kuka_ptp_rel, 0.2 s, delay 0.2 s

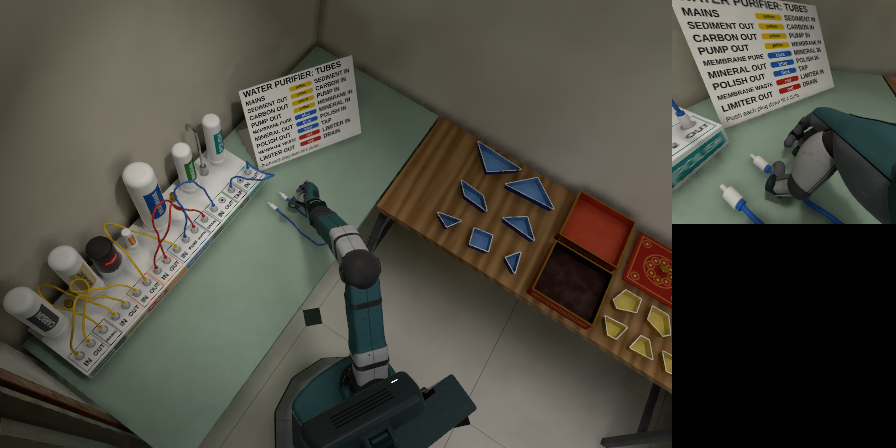R joints 18 33 104 -8 57, 703 -167 38, 55 35 -76, 50 -86 -4, 15, tips 17 26 107, 17 68 108, 6 43 74. Torso joints 480. Base. Camera -12 351 1580, 32 -33 -89, -56 -82 11

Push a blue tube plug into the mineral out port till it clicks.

PTP_REL {A1 -0.27, A2 0.48, A3 -0.39, A4 -0.07, A5 0.17}
GRIP(15.2)
